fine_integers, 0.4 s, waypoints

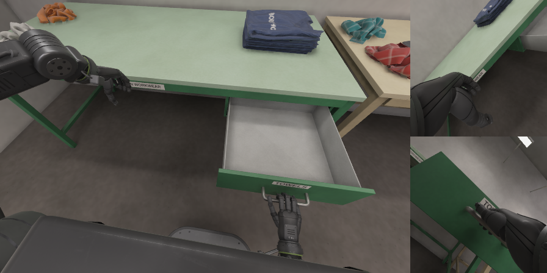R 295 -208 628, 81 0 -58, 58 1 81, 0, tips 54 80 67, 19 69 89, 4 71 94, -11 68 89, -28 78 91. L 487 335 862, 1 0 -100, -99 15 -1, 51, tips 12 -8 105, 18 -71 105, 3 -71 105, -11 -71 102, -23 -73 92. Base. Head 9 54. Camera 124 12 1206, 58 9 -81, 15 -99 0
29509,-20838,62787,16413,16539,8451,0,5385,8026,6666,1922,6911,8864,401,7110,9360,-1117,6763,8945,-2757,7781,9058,48700,33542,86238,-20476,23762,-120,5085,1246,-763,10469,1785,-7099,10491,329,-7116,10492,-1064,-7088,10198,-2349,-7255,9200,0,0,0,1498,9483

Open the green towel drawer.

29823,-20828,64061,16452,16423,8579,0,5385,8023,6666,1936,6769,8766,404,7097,9350,-1120,6541,8881,-2440,7056,9287,48717,33526,86240,-20473,23759,-112,5075,1252,-724,10434,1748,-7155,10523,360,-7138,10544,-1078,-7104,10199,-2416,-7252,9180,-11,-1,-2,1498,9483
